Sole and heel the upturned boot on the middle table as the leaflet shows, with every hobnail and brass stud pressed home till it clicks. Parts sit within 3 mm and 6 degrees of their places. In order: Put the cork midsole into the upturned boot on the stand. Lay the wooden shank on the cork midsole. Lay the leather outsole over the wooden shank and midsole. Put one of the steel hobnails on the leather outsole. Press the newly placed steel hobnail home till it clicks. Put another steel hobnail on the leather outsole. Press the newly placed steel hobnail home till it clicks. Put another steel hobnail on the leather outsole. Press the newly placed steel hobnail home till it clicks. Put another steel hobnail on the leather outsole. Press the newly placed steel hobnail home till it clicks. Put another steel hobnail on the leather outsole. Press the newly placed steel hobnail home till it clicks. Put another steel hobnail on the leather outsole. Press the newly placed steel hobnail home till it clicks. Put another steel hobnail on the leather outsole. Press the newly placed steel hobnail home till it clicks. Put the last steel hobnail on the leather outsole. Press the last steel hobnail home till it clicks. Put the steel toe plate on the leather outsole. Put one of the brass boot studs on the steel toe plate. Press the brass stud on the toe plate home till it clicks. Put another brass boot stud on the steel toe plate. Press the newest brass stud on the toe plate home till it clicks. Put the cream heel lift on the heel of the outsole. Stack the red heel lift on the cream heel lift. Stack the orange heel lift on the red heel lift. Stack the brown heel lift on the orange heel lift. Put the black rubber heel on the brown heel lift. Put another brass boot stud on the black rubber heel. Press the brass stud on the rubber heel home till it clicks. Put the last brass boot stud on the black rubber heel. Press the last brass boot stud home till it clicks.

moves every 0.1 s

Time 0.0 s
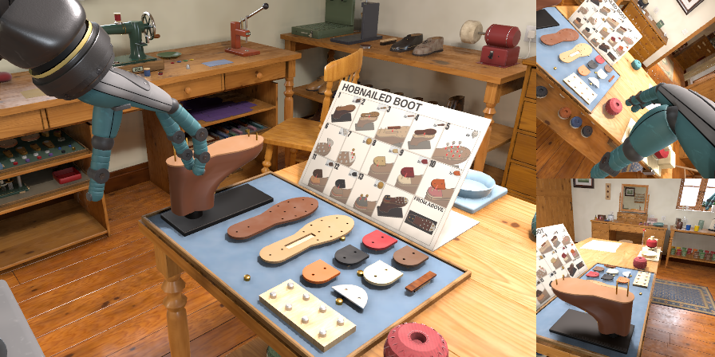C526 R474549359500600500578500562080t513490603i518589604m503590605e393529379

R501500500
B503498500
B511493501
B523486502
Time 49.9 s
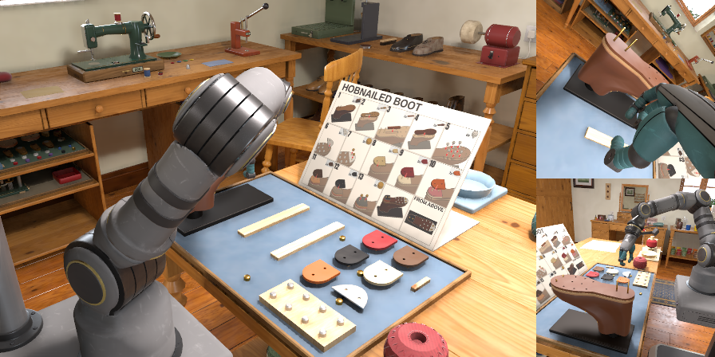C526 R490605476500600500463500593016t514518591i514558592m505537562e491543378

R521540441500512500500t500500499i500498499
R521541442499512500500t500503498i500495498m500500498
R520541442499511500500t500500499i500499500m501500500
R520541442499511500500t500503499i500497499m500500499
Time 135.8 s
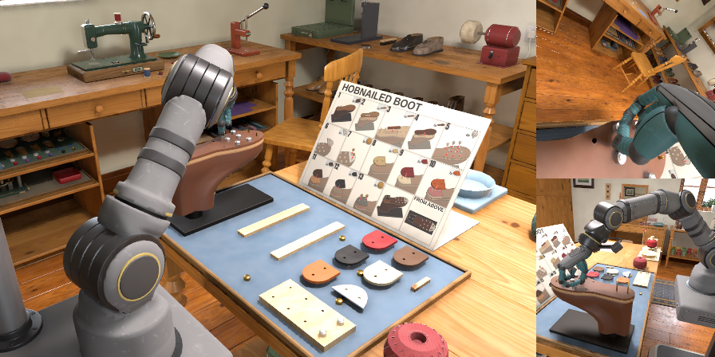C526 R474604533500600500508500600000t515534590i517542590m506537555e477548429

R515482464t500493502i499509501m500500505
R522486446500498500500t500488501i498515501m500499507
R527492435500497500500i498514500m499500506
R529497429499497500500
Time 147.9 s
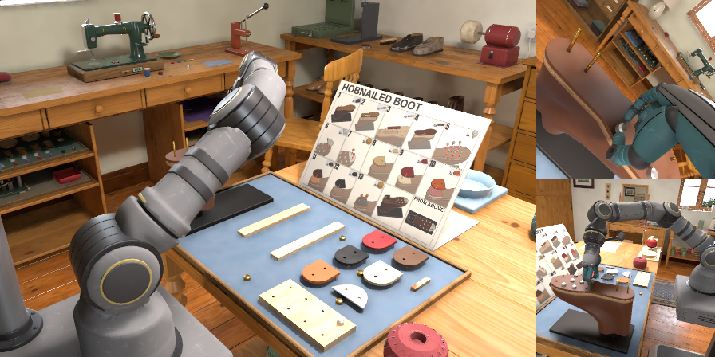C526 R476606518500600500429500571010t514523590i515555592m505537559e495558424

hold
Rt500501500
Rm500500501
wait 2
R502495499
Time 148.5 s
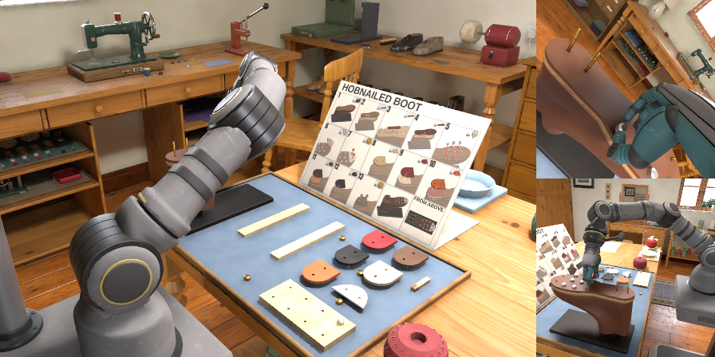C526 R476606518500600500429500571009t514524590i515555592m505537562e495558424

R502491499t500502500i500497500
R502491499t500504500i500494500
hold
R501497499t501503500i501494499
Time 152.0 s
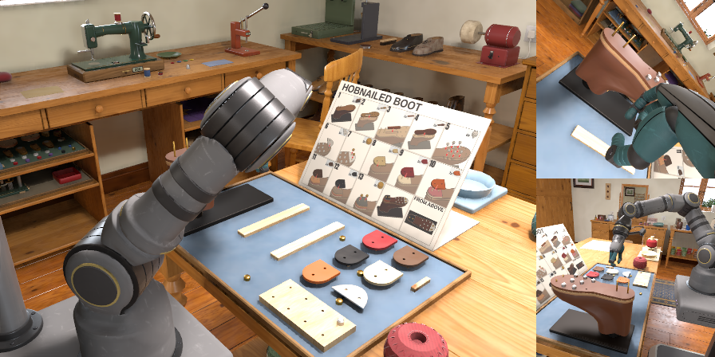C526 R496606483500600500448500585013t514521591i514558592m505536563e496547387

R534526437500512500500
R534526437499512500500
R534526437499512500500
R534527437499512500500
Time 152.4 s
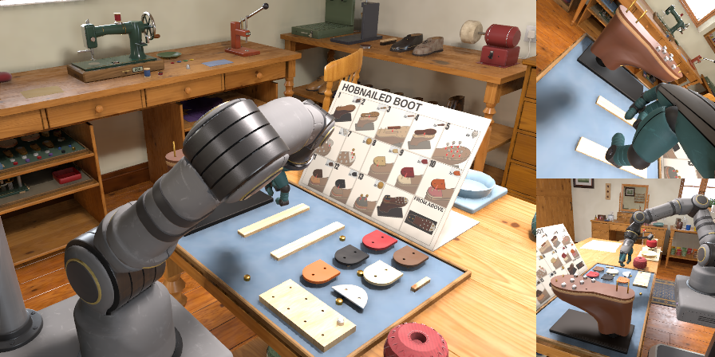C526 R506614464500600501459500591013t514521591i514558592m505536563e494548370

R534527437499512500500
R534527437499512500500
R534526437499512500500
R534526438500512500500
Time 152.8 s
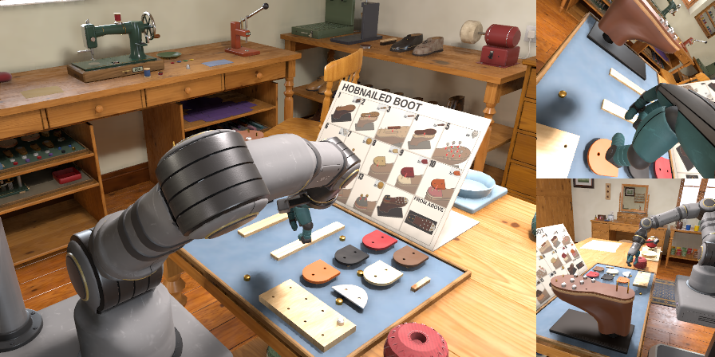C526 R517622445500600500471500596013t514521591i514558592m505536563e489551357

R534526438500512500500
R533527438500512500500
R532528442499512500500
R528530448499511500500
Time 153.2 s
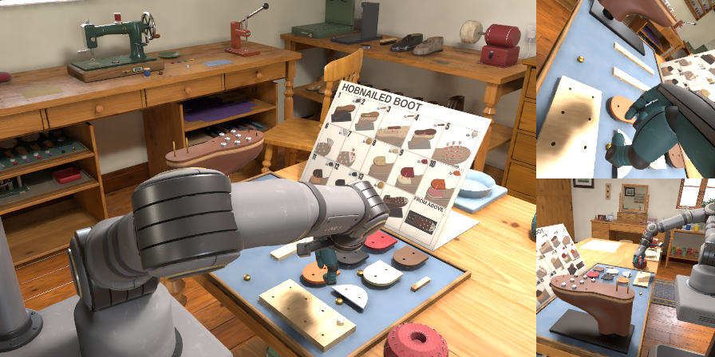C526 R527630427500600501484499599013t514521591i514558592m505536563e484556348

R521531462
R513530477499505500500
R506522489
R502513496
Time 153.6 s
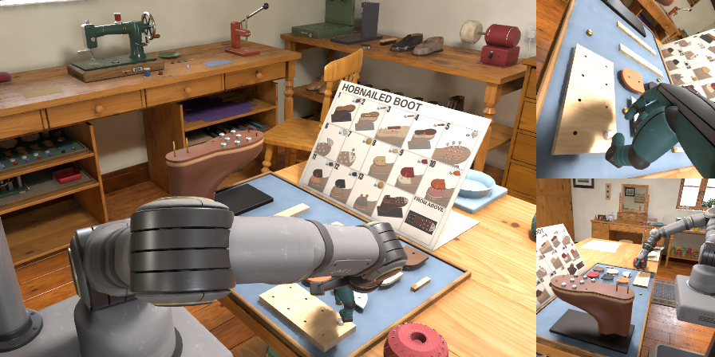C526 R532639417500600500491500600013t514521591i514558592m505536563e484560344

hold
hold
hold
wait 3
R501500502
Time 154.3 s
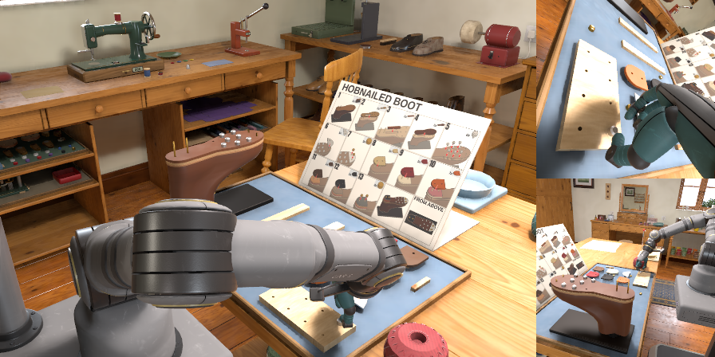C526 R532641417500600500491500600013t514521591i514558592m505536563e484560344

hold
hold
R500501501
hold
hold
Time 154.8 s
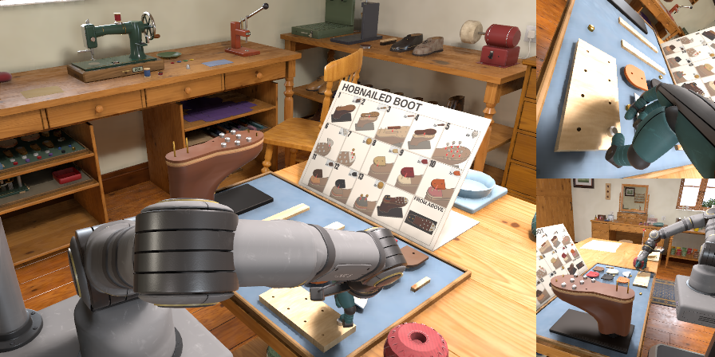C526 R532641417500600500491500600013t514521591i514558592m505536563e485561344

hold
R500506500
R501512500
R501516500
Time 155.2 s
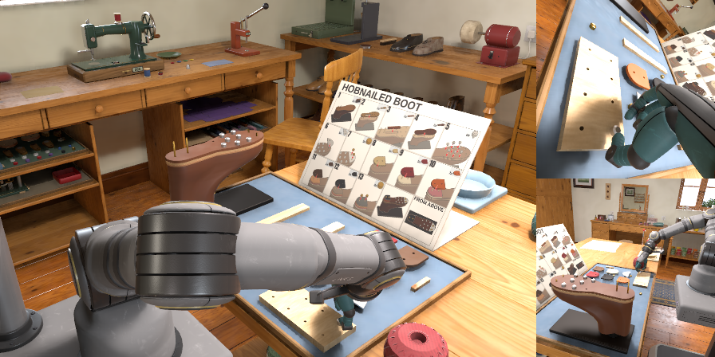C526 R532643417500600500491500600013t514521591i514558592m505536563e485561344

R501515500
R500511500
hold
hold
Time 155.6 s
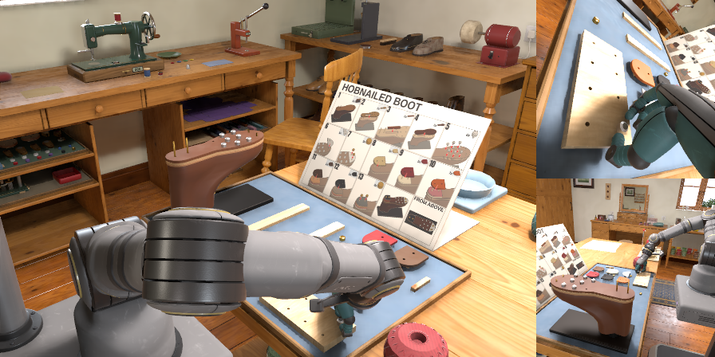C526 R532646417500600500491500600013t514521591i514557591m505536563e487563344

Rt500503499i500497500
Rt500505500i500495501
R500502500
Ri500496501
Rt500502500i500495500
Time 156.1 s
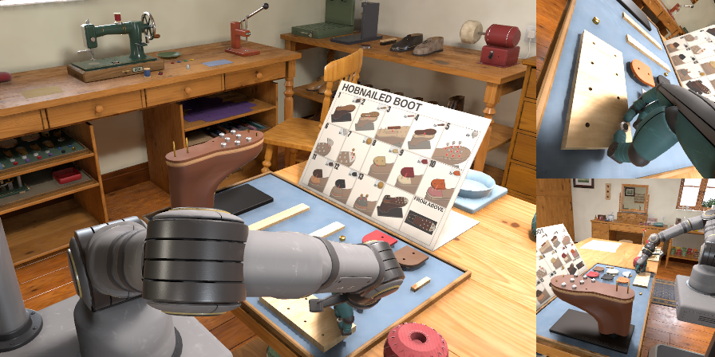C526 R532646417500600500491500600007t514525591i515553591m505536563e487563344

hold
Rt500502500i500496501
Rt500502500i500496501
Rt500499500i500499500
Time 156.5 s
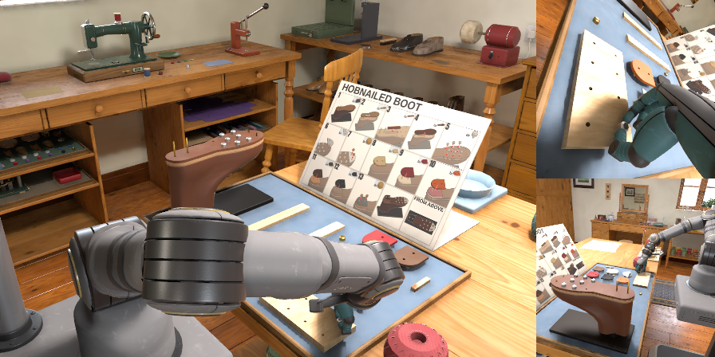C526 R532646417500600500491500600003t514527591i515549591m505536563e487563344

Rt500501499i500498499m500500498
Rt501502498m500500497
Rt501504499i501497499
Rm500500497
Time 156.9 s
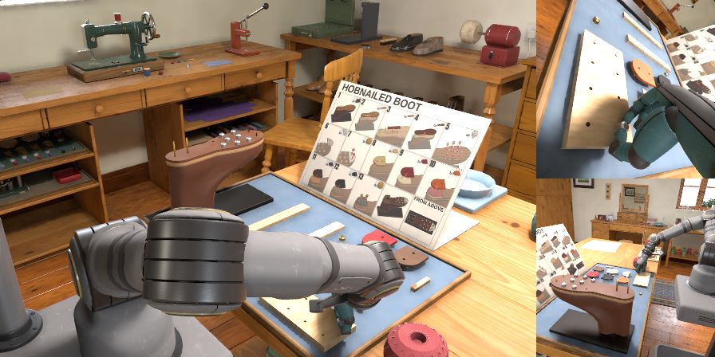C526 R532646417500600500491500600003t515527590i515549591m505536560e487563344

Rm500500497
Ri500496499
Rm500500497
hold
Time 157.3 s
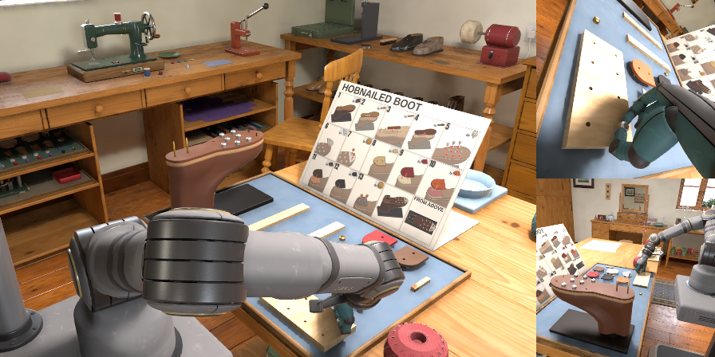C526 R532646417500600500491500600002t515528590i515548591m505537557e487563344

Rm500500498
R500497500
R500492501
R499482502
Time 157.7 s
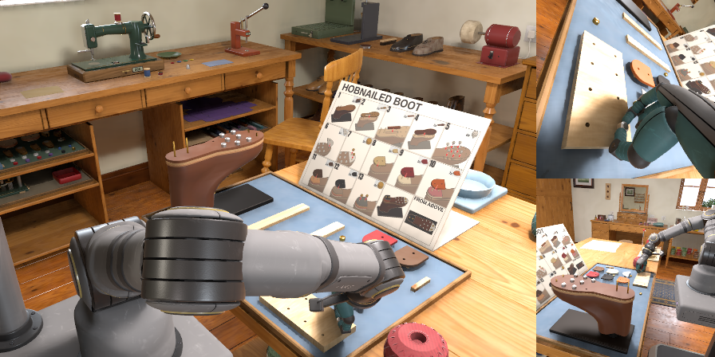C526 R532645417500600500491500600002t515527590i515548591m505537555e486562344

R497472505
R491467518500499500500
R482466533500498500500
R474468548
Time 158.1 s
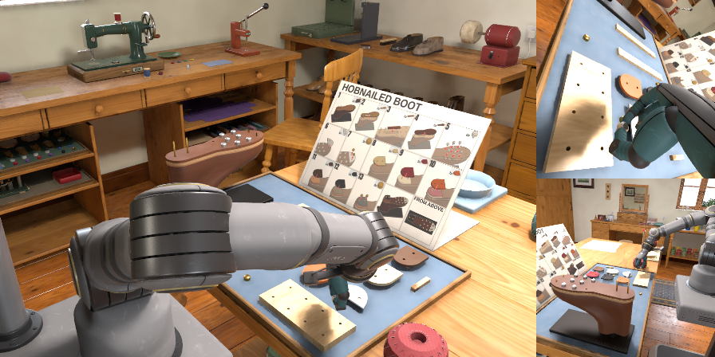C526 R529636423501600500490500600002t515527590i515548591m505536555e484558346

R468469557500497500500
R466470562
R465471563501497501500
R464472564501497501500
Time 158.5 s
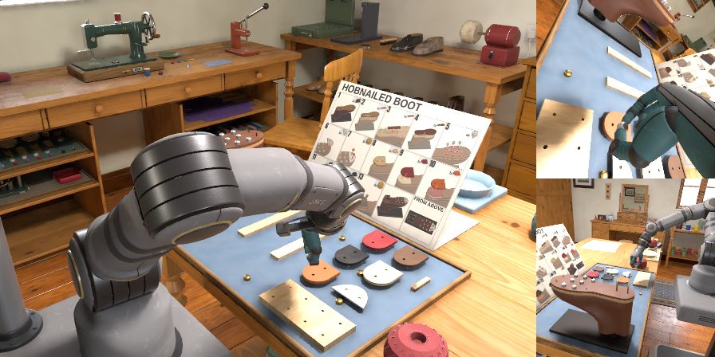C526 R519626441501600499488501599002t515527590i515548591m505536555e484550355

R464471564501497501500
R463471564500497500500
R463471564500497500500
R464471564500497500500
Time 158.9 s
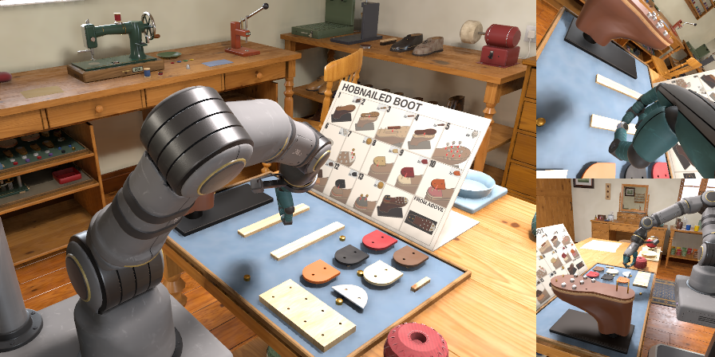C526 R508618460500600499484501599002t515527590i515548591m505536555e485543366

R464471564501497500500
R464470564501497500500
R464470564501497500500
R464471564501497500500
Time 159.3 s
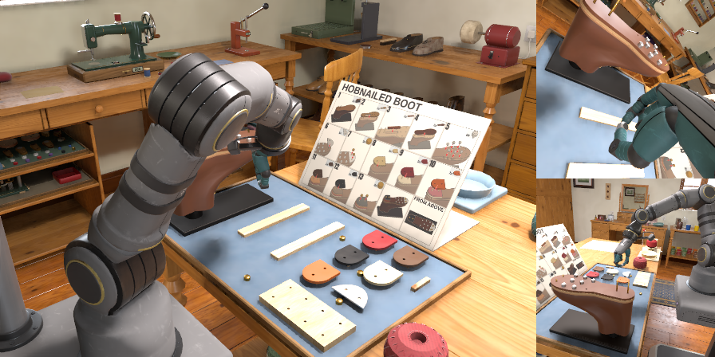C526 R497609479500600499481501598002t515527590i515548591m505536555e484538381

R464472565501497500500
R463475565501497500500
R462479566501497500500
R462486567501497500500
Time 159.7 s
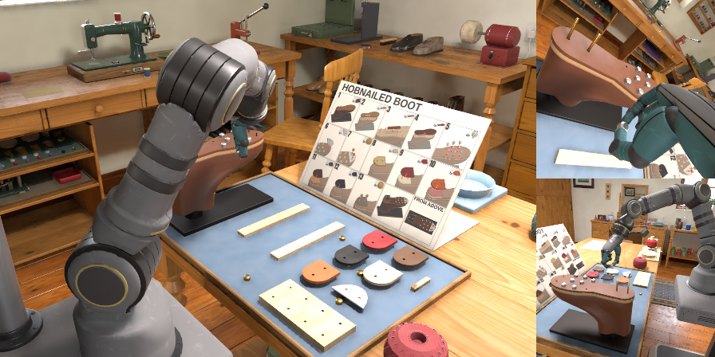C526 R485602499500600499478501598002t515527590i515548591m505536555e483537396

R462492568501497500500
R462498568501497500500
R463502565
R470507553501498499500
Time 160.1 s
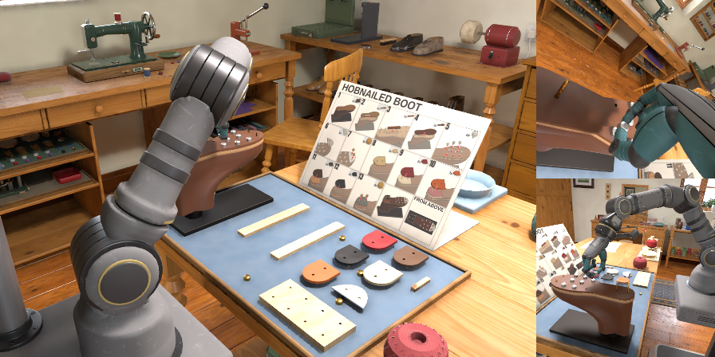C526 R474600519500600499475500597002t515527590i515548591m505536555e483542415

R478511539
R488510523
hold
R499503504500500500500
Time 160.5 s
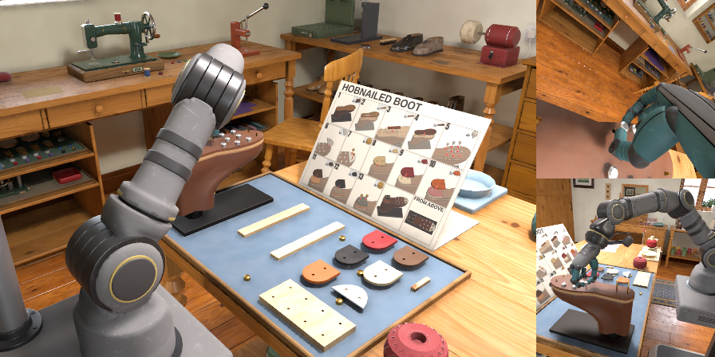C526 R469603527501600500474500597002t515527590i515548591m505536555e481547424

hold
hold
hold
R501501498
R501503498
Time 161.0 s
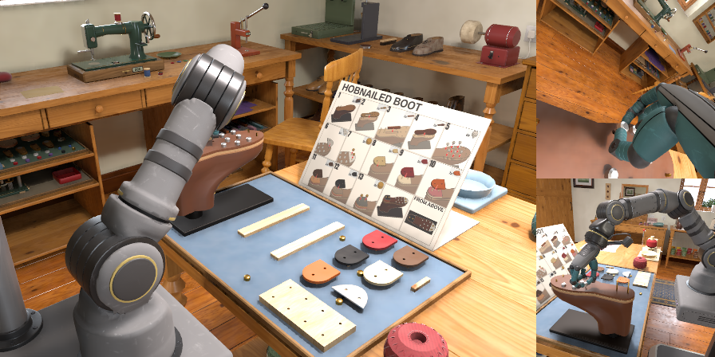C526 R469603527501600500474501597002t515527590i515548591m505536555e481548425

R501505498
R501505499
R501506499
R501506499t500502499i501497499m500501499
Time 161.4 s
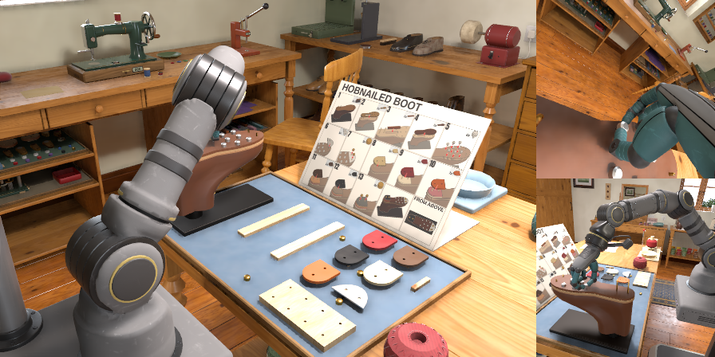C526 R469605527501600500474500597002t515527590i515548591m505536555e482548425

Rt500501500i500499500m500500499
Rt500499500i500501500m500499500
Rt500499500m500499501
Rt500498500i500502500
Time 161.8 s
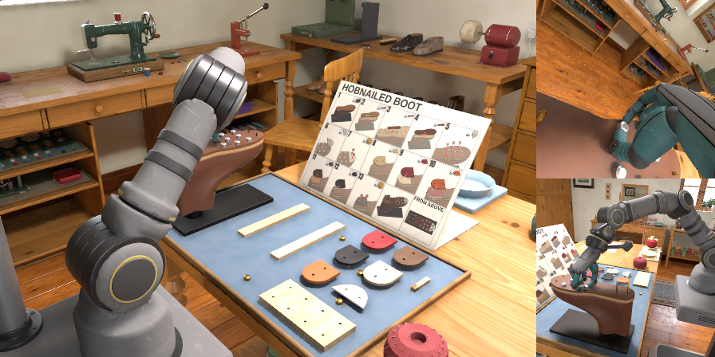C526 R469606527501600500474501597004t515526591i515549591m505536555e482548425

Rt500497500i500503500
Rt500496501i499504500
Rt500498500i499504500m500500502
Rt500500499m500500504
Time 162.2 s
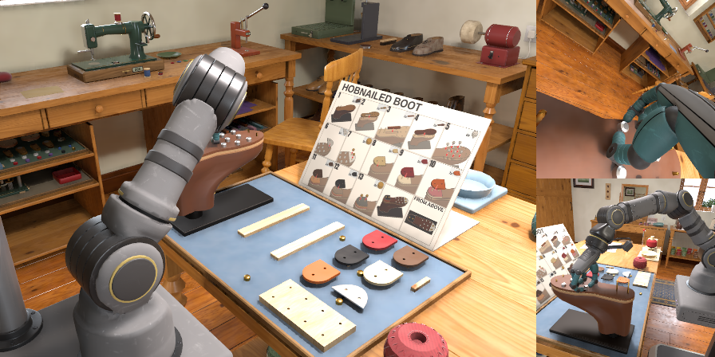C526 R469606527501600500474501597009t514523591i515553591m505536556e482548425

Rt500501499m500500505
Rt500501500i500501500m500501505
hold
hold
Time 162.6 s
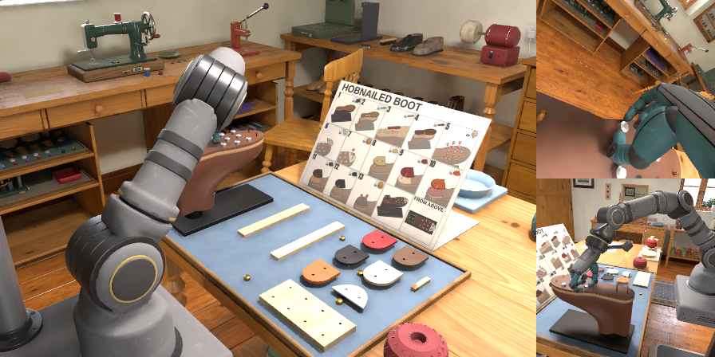C526 R469606527501600500474501597009t514524591i515555592m505537561e482548425

Rm500500501
hold
R501499499
hold
R501499498
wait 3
R501494500
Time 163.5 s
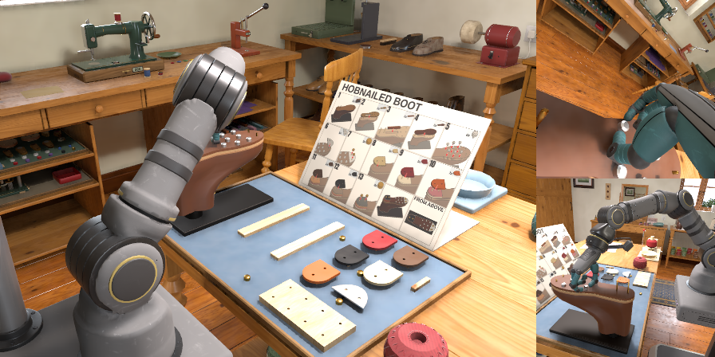C526 R469606526500600500474501597009t514524591i515555592m505537562e482548424

R501489500t500503500i500497500e502501499
R500488500t500505500i500495500
hold
Ri500495500
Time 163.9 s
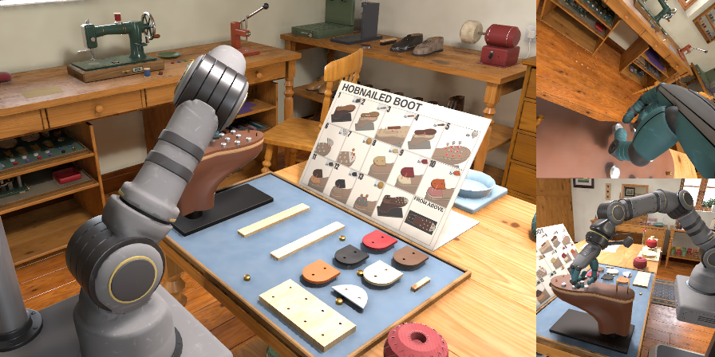C526 R469603527501600500474501597003t514528591i515551592m505537562e482548424

Ri500495500
Rt500501500i500495500
Rt500502500i501495500
Rt500504500i501495500
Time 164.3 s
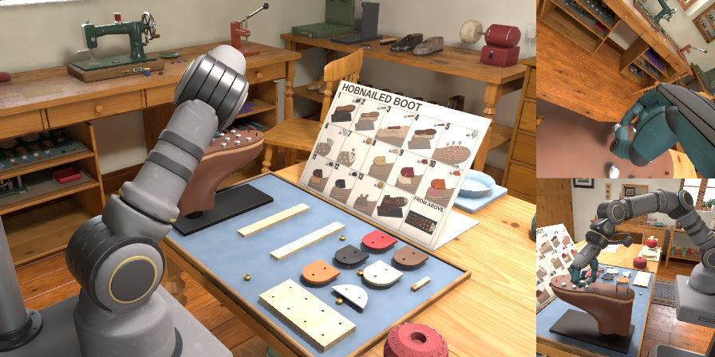C526 R469603527501600500474501597000t514530591i516545592m505537562e482548424

Rt500504500
Rt500504500i500498499
R501500499t500504499
R501502499t500503499i500499499
R501505500t501502498i501497498m500500499
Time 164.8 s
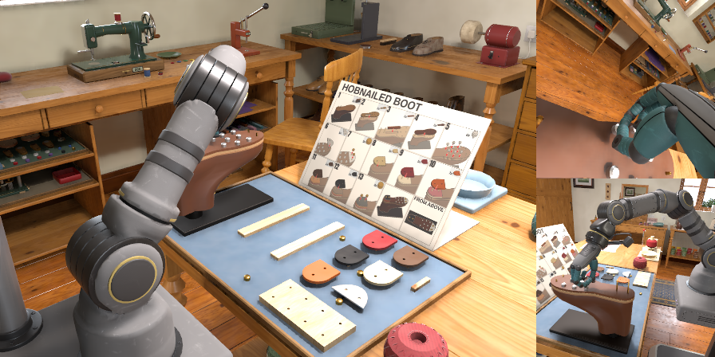C526 R469603527500600500474501597000t514534591i516543592m505537562e482548424

R501507500m500500498
R501508500m500500497
R501510499i500496499
R501511499t500503499i500496499m500500497
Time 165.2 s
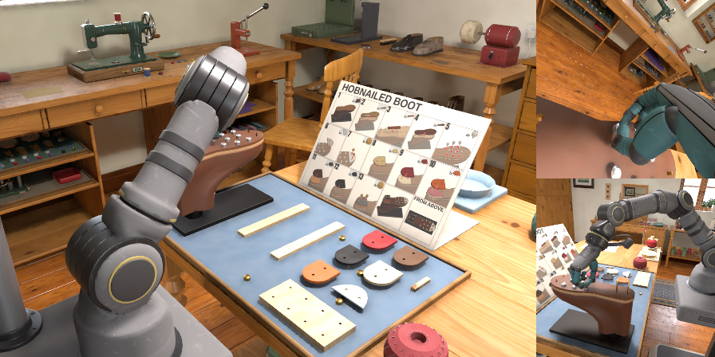C526 R469604527500600500474500597000t515533589i517542590m505537559e482548424

R501511499
Rm500500497
hold
hold
R501500499m500501498
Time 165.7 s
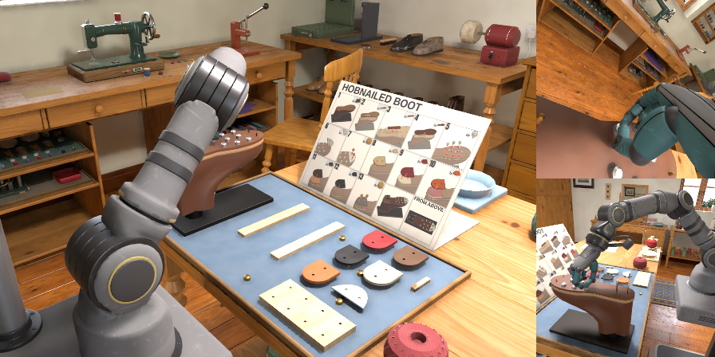C526 R469605527500600501474499597000t514533589i516542590m506537556e482548425

R501491499500500500500
R501483499
R500476499
R500479499
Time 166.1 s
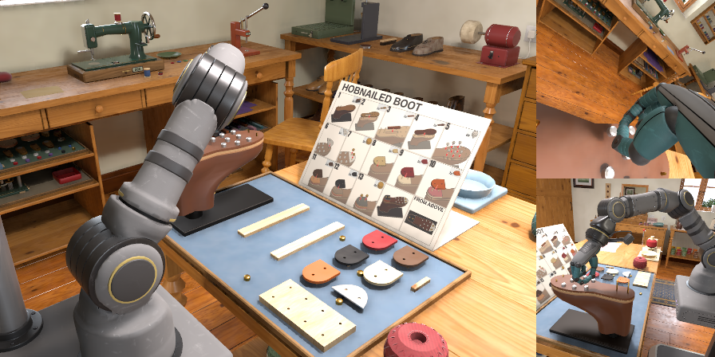C526 R469600527500600501475500597000t514533590i516541591m506538554e482547424

hold
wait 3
Rt500502499i500499499
Rt501502499
Rt501499502i499503504m500499504
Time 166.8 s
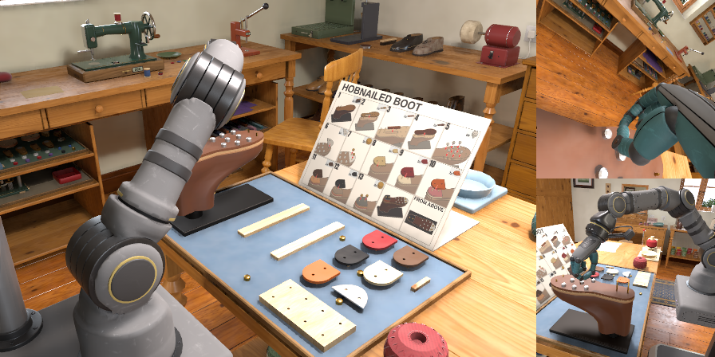C526 R469598527501600501474500597000t514533590i516542591m506538554e481547424

Rt500487511i498518513m499500520
Rt498472515i499534515m498519543
Rt497463511i501539509m497540545
Rt499469503i503530500m498551530
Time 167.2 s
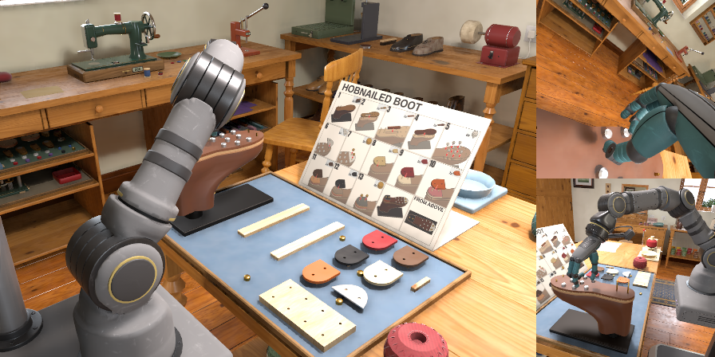C526 R469598527501600501474500597040t513509605i514573607m504550595e481547424

Ri503515497m500537510
Rt500491498i502506498
Rm501508500
Rm500504500
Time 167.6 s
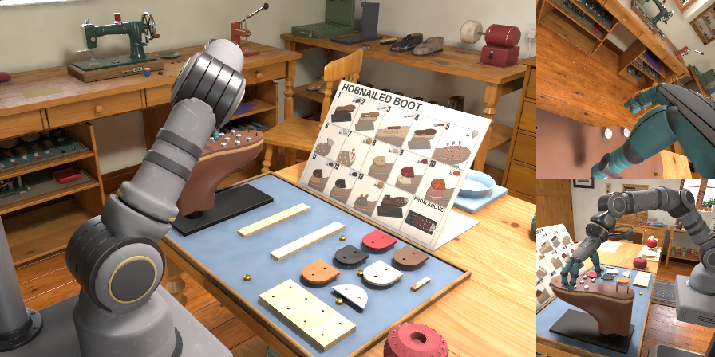C526 R469598527500600501474500597080t513490603i517585605m504587605e481547424

hold
R502499498t500507501i500499500m500498499
R509499489500503500500t500512502i500493500m500492500
R518498478500508500500t500513501i500491500m500488500
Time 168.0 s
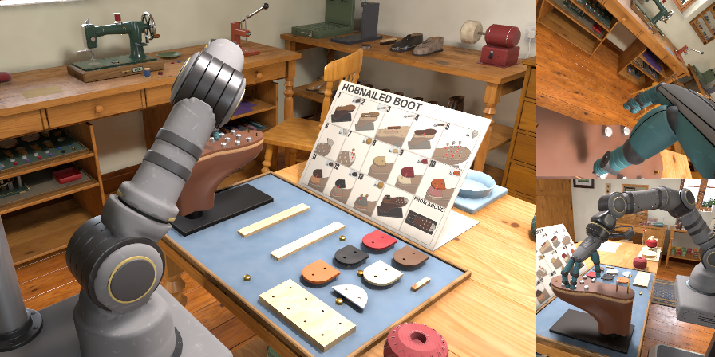C526 R470598526501600501476500597073t513497605i517580606m503585605e481546423

R530497463500513500500t500513500m500488500
R540497451500518501500i501492499m500488500
R546498443500520501500t500503500i500499500m500498500
R548499439499522501500t500502500m500499500
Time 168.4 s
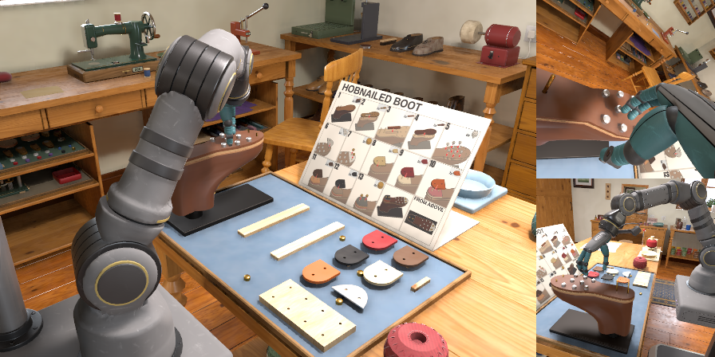C526 R481597512500600501493499600054t513507605i518574606m503574605e479539410

R548503438499522500500i500501500m500499500
R548508438499522500500t500506500i500496500m500497500
R548516439499521500500t500508500i500494500m500497500e465485470
R547523440499521500500t500499500i500498500m500498500e466489478
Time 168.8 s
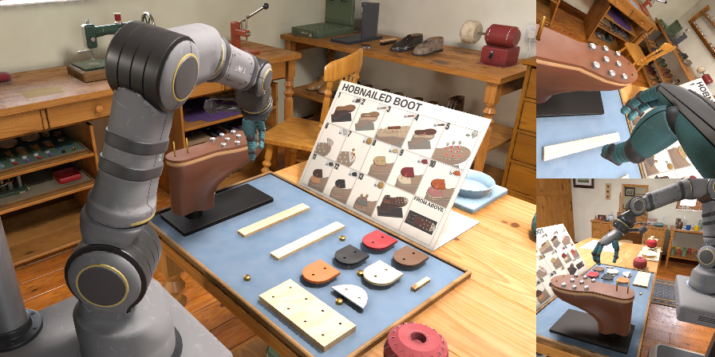C526 R496600494500600501515499599046t513512605i517570606m504572605e469532397

R546528442499520500500t500497500i500499500
R546531442498521500500m500499500
R546533442499520500500e491498487
R546533442499520500500e500500486
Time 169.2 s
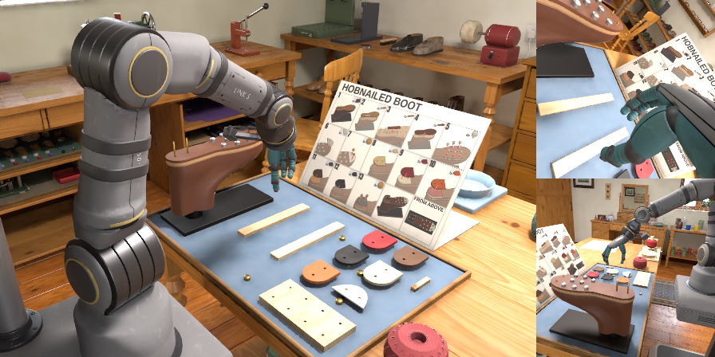C526 R510609477500600500536500593050t513508605i517571606m504571605e462530393

R545533442499520500500e507501484
R545532443499520500500e509501487
R544532444499520500500
R544533444500520500500
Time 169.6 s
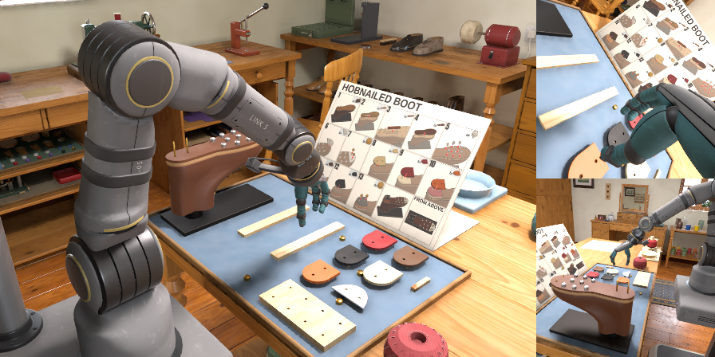C526 R523619459500600500554500584050t513508605i517571606m504571605e465530388

R544533444500520500500
R544534444500520500500
R542534447499519500500
R537536452499517500500
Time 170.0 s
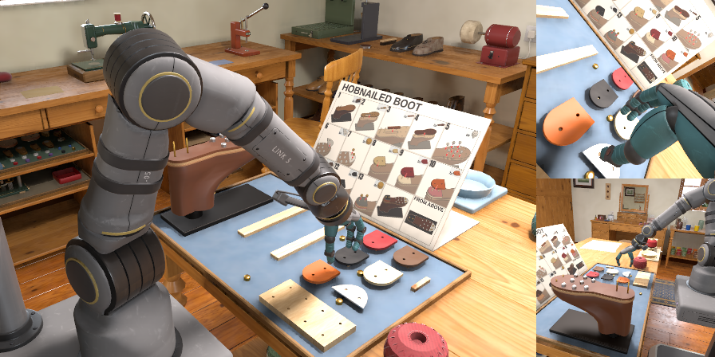C526 R536629443500600501570500571050t513508605i517571606m504571605e472532385

R527536465499512499500
R517533478499508499500
R508524489
hold
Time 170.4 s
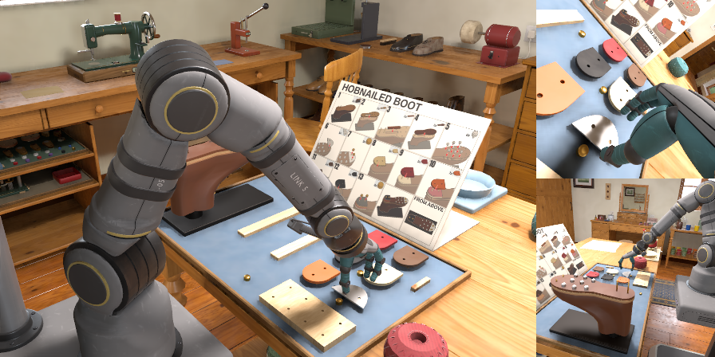C526 R542638436500600500576500565050t513508605i517571606m504571605e479535384

hold
hold
hold
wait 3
R501500501
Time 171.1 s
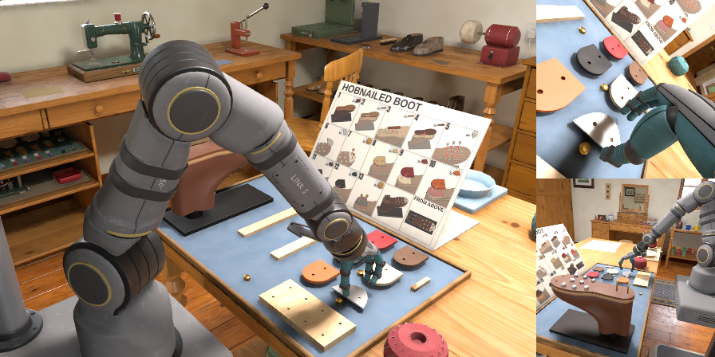C526 R542639436500600500576500564050t513508605i517571606m504571605e480536385

hold
hold
hold
hold
R500505500
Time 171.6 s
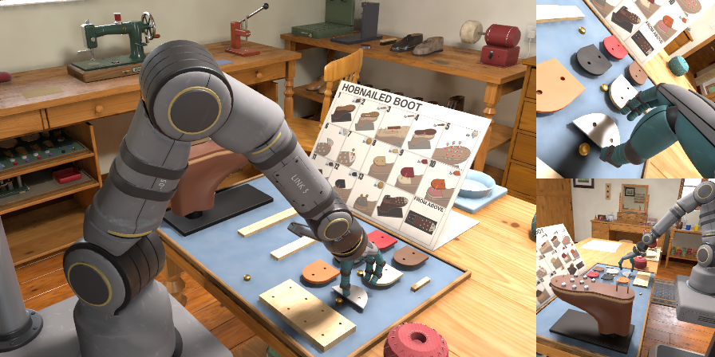C526 R542639436500600500577500564050t513508605i517571606m504571605e480536385

R501510500
R501514500
R501515500
R499513501
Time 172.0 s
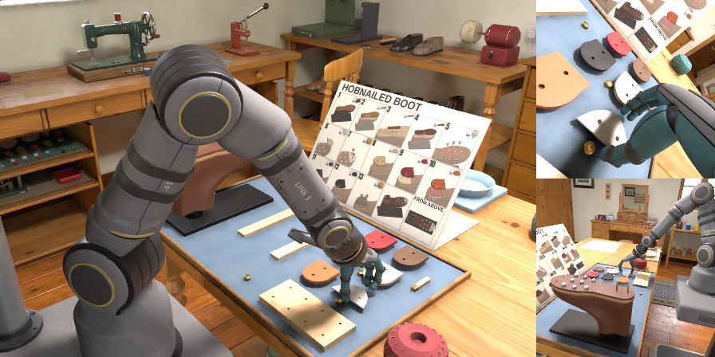C526 R542643436500600500576500564050t513508605i517571606m504571605e483537386

R498510502
R496505504
R496501505
hold
